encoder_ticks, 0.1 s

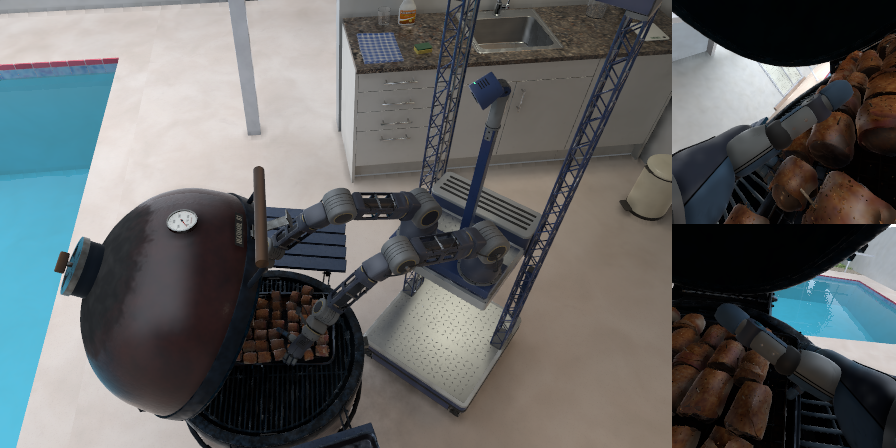R joints 27 61 -18 80 98 20 -37, 789 -506 354, 48 37 -80, 37 -91 -20, 81, tips 101 10 46, 22 121 82, 4 92 105, -9 54 104. L joints -29 70 3 65 67 -23 -35, 881 -216 338, 32 -23 -92, -95 -14 -29, 19, tips 101 -10 46, 18 -47 104, 4 -37 97, -8 -30 88. Torso joints 593. Camera 1501 473 2016, -53 -42 -74, -62 79 0
2351,2744,1840,2956,3160,2281,1631,81,101,10,46,22,121,82,4,92,105,-9,54,104,1714,2843,2084,2787,2809,1783,1646,19,101,-10,46,18,-47,104,4,-37,97,-8,-30,88,593

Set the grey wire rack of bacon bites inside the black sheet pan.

2354,2740,1839,2962,3159,2283,1627,81,101,9,45,23,120,82,5,92,105,-9,54,104,1719,2845,2081,2780,2828,1790,1624,20,101,-10,46,18,-50,105,4,-34,95,-8,-31,88,593
